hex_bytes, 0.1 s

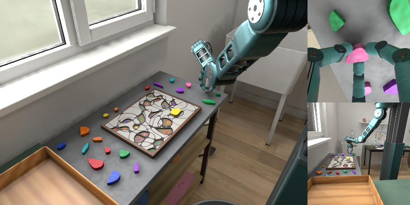R 275 635 1003, 0 100 0, -98 0 -20, 23, tips 0 -20 153, 17 10 153, -17 10 153. Base. Camera 1447, 0 58 81, 100 1 0

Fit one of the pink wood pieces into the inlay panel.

8728C979D7F580474EF15800800800800800800800800800800800800
